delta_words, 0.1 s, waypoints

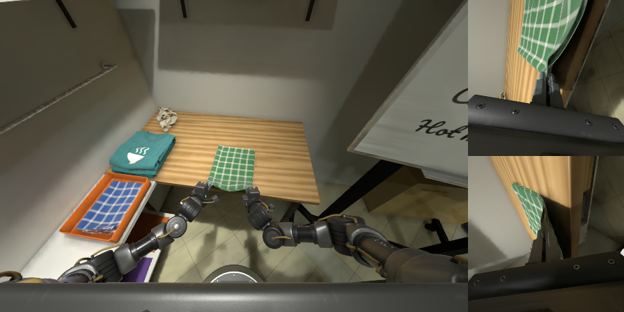R 71 716 403, -15 47 87, -6 88 -48, 3. L -128 716 427, 24 48 84, -6 88 -48, 3. Base. Head 0 49. Camera 768, 0 75 66, 100 0 0

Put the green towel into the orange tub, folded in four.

R right 5 up 40 away 10 tipaway 4 ccw 1 close 3 L right 4 up 40 away 7 tipaway 4 ccw 1 tipright 1 close 3 B500500500 E497502
